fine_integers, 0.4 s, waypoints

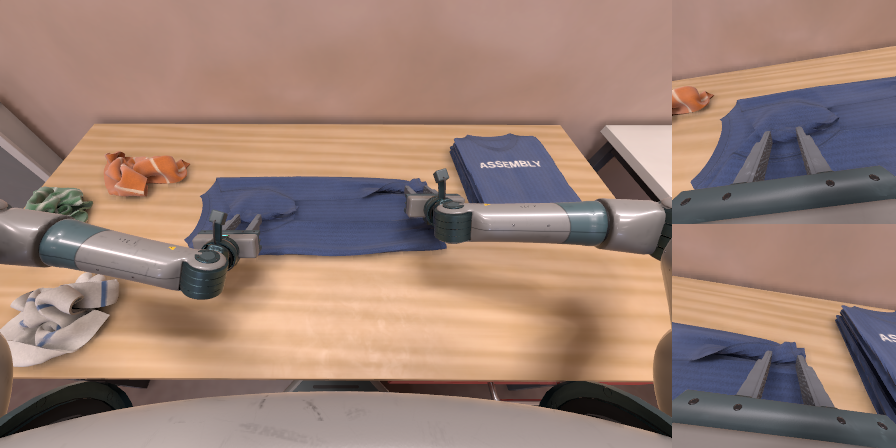R 658 -236 834, 83 1 -56, 0 -100 0, 44. L 546 233 844, 84 0 -54, 0 -100 0, 45. Base. Head 0 55. Camera 127 0 1428, 57 0 -82, 0 -100 0
65781,-23556,83447,-27665,-42,-14780,4416,54640,23251,84404,-27529,-9,-15038,4451,0,0,0,-9,9602

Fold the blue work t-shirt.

62504,-23897,85145,-28688,-76,-12253,4221,51798,23969,86269,-28999,25,-12606,4151,-6,1,0,17,9594
